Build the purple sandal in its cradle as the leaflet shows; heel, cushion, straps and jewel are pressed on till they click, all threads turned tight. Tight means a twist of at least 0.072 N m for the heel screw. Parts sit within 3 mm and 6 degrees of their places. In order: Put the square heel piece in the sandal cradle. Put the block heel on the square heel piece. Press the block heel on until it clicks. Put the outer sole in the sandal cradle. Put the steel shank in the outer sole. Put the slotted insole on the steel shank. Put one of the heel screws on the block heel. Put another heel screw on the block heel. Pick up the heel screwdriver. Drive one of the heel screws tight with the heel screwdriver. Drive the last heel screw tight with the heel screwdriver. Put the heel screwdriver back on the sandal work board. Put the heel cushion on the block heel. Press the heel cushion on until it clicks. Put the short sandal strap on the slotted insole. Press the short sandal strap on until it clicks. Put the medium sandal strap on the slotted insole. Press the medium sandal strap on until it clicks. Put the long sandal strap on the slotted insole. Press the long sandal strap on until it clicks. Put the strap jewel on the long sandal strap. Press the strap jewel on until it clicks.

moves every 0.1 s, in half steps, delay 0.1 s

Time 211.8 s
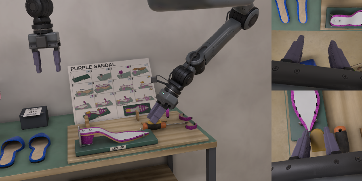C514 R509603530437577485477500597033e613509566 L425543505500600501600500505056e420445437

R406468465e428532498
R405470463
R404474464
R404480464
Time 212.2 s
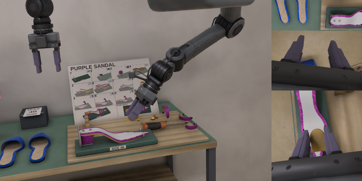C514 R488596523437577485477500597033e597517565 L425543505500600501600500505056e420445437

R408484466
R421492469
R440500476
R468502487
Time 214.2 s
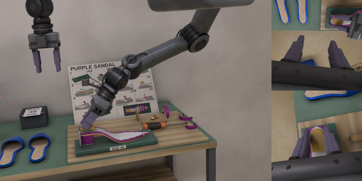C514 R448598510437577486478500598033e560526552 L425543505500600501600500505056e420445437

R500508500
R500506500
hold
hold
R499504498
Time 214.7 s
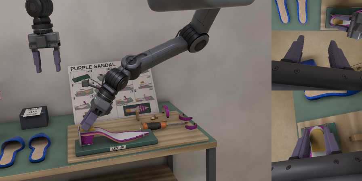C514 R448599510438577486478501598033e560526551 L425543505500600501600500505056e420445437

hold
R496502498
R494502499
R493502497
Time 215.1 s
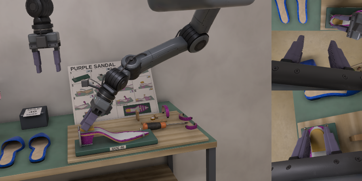C514 R448599510438577486478501598033e560526551 L425543505500600501600500505056e420445437

R494500499
hold
hold
R497500499
R500500500498500501511
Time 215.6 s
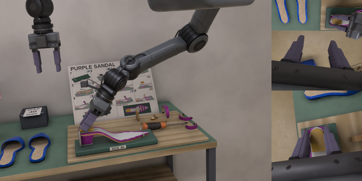C514 R447599510438577486478501598033e559526551 L425543505500600501600500505056e420445437

hold
hold
hold
hold
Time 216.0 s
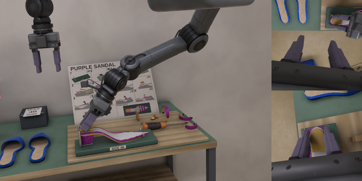C514 R447599510438577485478501598038e559526551 L425543505500600501600500505056e420445437

hold
hold
R500488500
R500476500
R498480501
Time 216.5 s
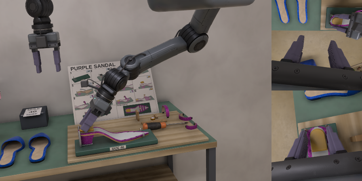C514 R447598510438577485478501598044e559526551 L425543505500600501600500505056e420445437

hold
hold
hold
R504500502501500502460
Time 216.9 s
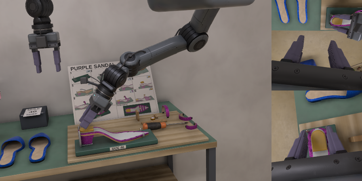C514 R447596510438577485478501598044e559526552 L425543505500600501600500505056e420445437

R508498502501500502460
R511500502502500499460
R508500502
R507504500501500502462
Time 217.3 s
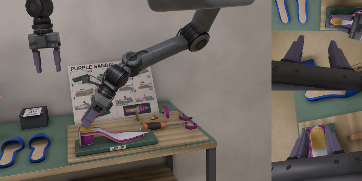C514 R449596510438577486478500598031e561526553 L425543505500600501600500505056e420445437

R507510500
R504514500
R503514501
hold
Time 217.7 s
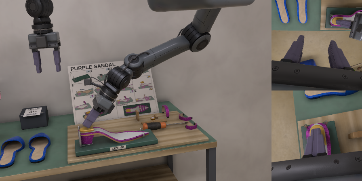C514 R450598510437577486478500598000e562526553 L425543505500600501600500505056e420445437

hold
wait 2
R506514501
R507520500
R512526500
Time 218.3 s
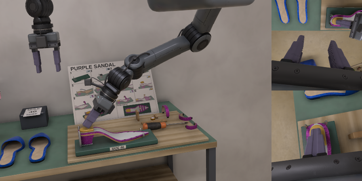C514 R450598510436576486478500598000e562526553 L425543505500600501600500505056e420445437

R514534500
R516540499
R519546500
hold
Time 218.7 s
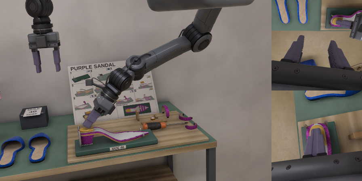C514 R450598510435574486478500598000e563526553 L425543505500600501600500505056e420445437

R519544500
R514534500
R510520501
R506508501
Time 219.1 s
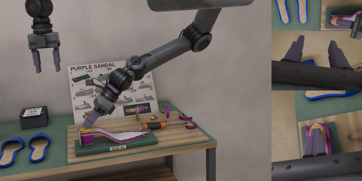C514 R450598510435575486478500598000e563526553 L424543505500600501600500505056e420445437

R503498501
R500496500
hold
R498502501
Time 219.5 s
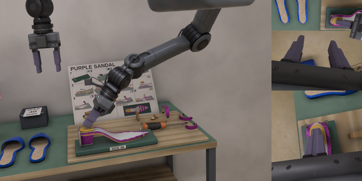C514 R450597510437576486478500598000e562526553 L425543505500600501600500505056e420445437

R501508502
R500508500
hold
hold
R503496501e506504498
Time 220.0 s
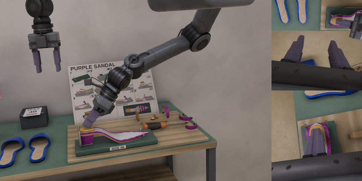C514 R450598510437576486478500598000e562526553 L425543505500600501600500505056e420445437

R506488501
R506494501
R501506502
R502512499
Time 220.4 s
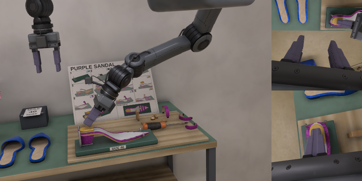C514 R451597511437577486478500598000e563526553 L425543505500600501600500505056e420445436

R503512498
hold
hold
R504514500
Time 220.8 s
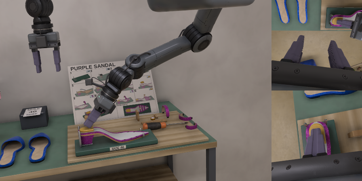C514 R451598511437576486478500598000e563527553 L425543505500600501600500505056e420445437

R509522499
R512528500
R516536499
R519542500
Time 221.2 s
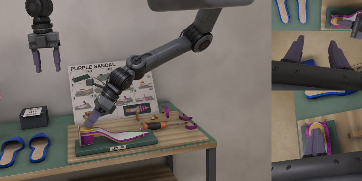C514 R451598511435575486478500598000e564527553 L425543505500600501600500505056e420445437

R521550499
hold
R505502497500500500510
R505502497499500498505
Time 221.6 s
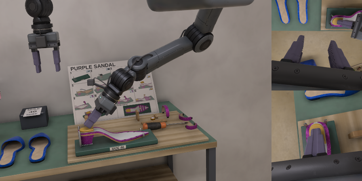C514 R451598511434574485478500598000e565527553 L424543505500600501600500505056e420445437

hold
hold
R500504500502500499500
hold
